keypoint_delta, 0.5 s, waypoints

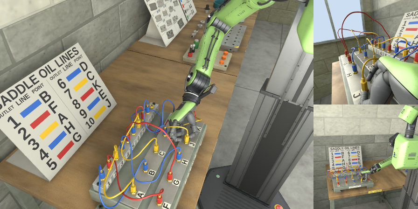R 116 638 548, 20 76 -62, -91 -9 -41, 16, tips 17 26 107, 17 68 108, 7 44 74, -10 40 66. Base. Camera 706, 2 65 76, 100 -3 0

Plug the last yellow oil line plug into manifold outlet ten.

R485440500518509528527518529t500500500i500500500m500500500r500500500 B500500500
